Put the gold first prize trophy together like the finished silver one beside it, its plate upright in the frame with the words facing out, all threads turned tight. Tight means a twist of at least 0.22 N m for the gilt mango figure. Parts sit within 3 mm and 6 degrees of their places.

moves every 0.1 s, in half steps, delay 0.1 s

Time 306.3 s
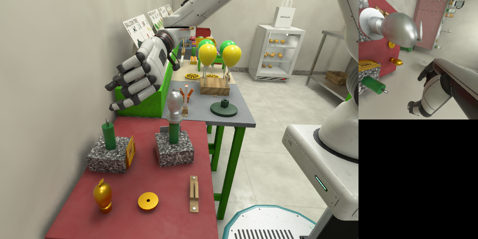C531 R460560376415545474535511407051t521517676i521616678m508562605r486558593l469555585e579465386

R571544440493512498500
R565558450493512496500
R563568455494510493500
R559574458494510493500
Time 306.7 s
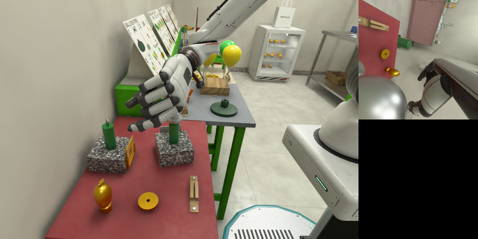C531 R475569364412545482524508403051t521517676i521616678m508562606r486557594l470555585e589459379

R555578459494510491500
R550580460493508489500
R542582464495508489500
R540588465495508489500
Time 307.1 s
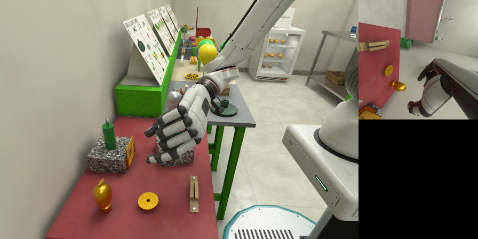C531 R487586355414549487517502401051t521517676i521616678m508562606r486557594l470555585e585461378

R535588466497506490500
R525588469497504490500
R511582472500504492500
R499568480
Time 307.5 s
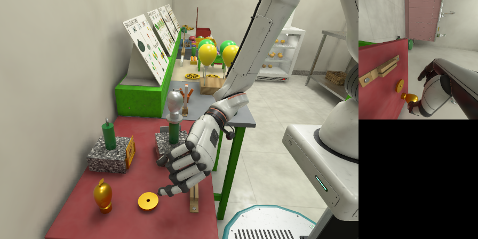C531 R494606348417555490511499401051t521517676i521616678m508562606r486557594l470555585e572468379

R490546486501500498500
R493522496
R499504498500500500500
hold
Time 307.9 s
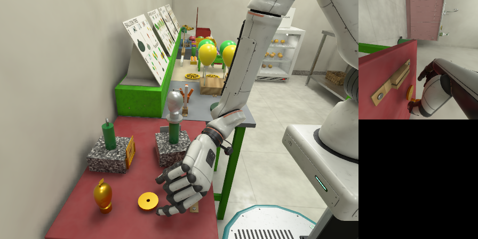C531 R493617345419557492510500401051t521517676i521616678m508562606r486557594l470555585e563475378

hold
R487508499t500504500i500497500
R475518498t500506500i500495500
R470522495499500498500i500495500
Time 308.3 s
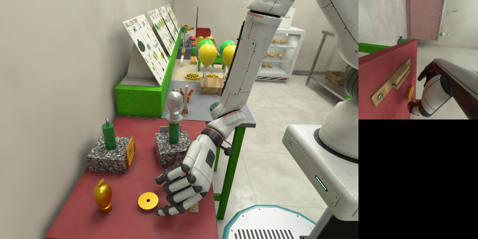C531 R492618345418557492510500401050t521518676i521615678m508562606r486557594l470555585e562476378

R472518497t500504500i500495500
R479514499t500504500i500495500
R487510499i500495500
R496504499t500504500i500495500
